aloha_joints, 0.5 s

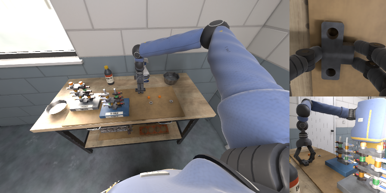R joints 102 31 -114 94 -71 9 -18, 820 -166 38, 0 1 -100, -99 16 0, 46, tips 0 -35 176, 15 34 178, -15 34 178. Torso joints 698. Base. Head -15 45. Camera 137 -27 655, 67 -18 -72, -26 -97 0
[1.773, 0.532, -1.991, 1.635, -1.237, 0.153, -0.314, 0.30, 0.000, -0.035, 0.176, 0.015, 0.034, 0.178, -0.015, 0.034, 0.178, 0.698, 0.000, 0.000, 0.000, -0.264, 0.792]

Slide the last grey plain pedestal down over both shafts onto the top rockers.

[1.925, 0.514, -2.003, 1.729, -1.265, 0.261, -0.217, 0.20, 0.000, -0.016, 0.170, 0.015, 0.018, 0.174, -0.015, 0.019, 0.174, 0.699, 0.000, 0.000, 0.000, -0.263, 0.792]
